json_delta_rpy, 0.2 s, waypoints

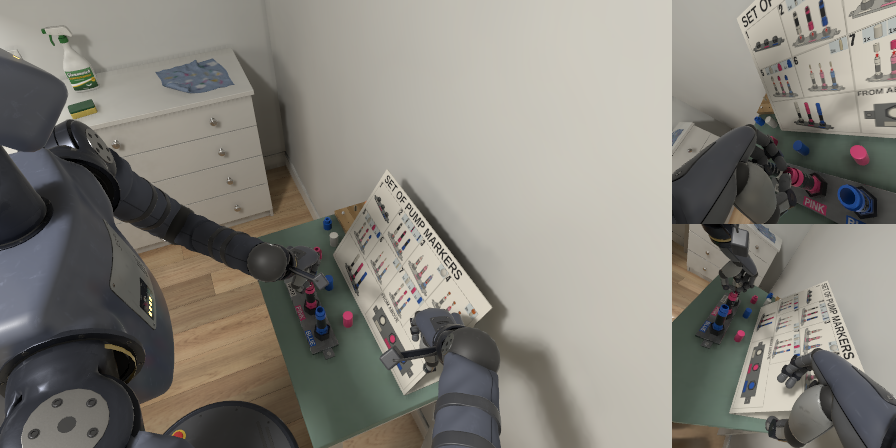R 519 -157 203, 0 0 -100, 34 94 0, 45, tips 15 16 124, 23 77 125, 6 77 125, -10 40 66, -22 40 60. L 402 132 114, 0 0 -100, -76 -65 0, 0, tips 18 -35 106, 19 -55 108, 7 -45 65, -10 -42 58, -22 -41 52. Camera 243 -423 929, 26 63 -73, 91 -41 -3

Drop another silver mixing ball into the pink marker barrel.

{"right": {"position": {"x": -0.3, "y": 0.6, "z": 0.0}, "rotation": {"roll": 0.1, "pitch": 0.1, "yaw": 0.2}, "thumb": {"thumb_x": 0.1, "thumb_y": 0.1, "thumb_z": 0.0}, "index": {"index_x": 0.4, "index_y": -0.3, "index_z": 0.0}, "middle": {"middle_x": 0.0, "middle_y": -0.1, "middle_z": -0.1}, "ring": {"ring_x": 0.0, "ring_y": -0.1, "ring_z": -0.3}, "little": {"little_x": 0.4, "little_y": 0.0, "little_z": -0.6}}, "left": {"position": {"x": 0.1, "y": -0.4, "z": -0.3}, "rotation": {"roll": -0.3, "pitch": -0.1, "yaw": -0.4}, "grip": 0.07, "thumb": {"thumb_x": 0.0, "thumb_y": 5.7, "thumb_z": 0.5}, "index": {"index_x": -1.0, "index_y": -7.2, "index_z": -0.5}, "middle": {"middle_x": -0.1, "middle_y": 1.0, "middle_z": 1.3}, "ring": {"ring_x": -0.1, "ring_y": 0.4, "ring_z": 1.5}, "little": {"little_x": 0.5, "little_y": 0.4, "little_z": 0.6}}}
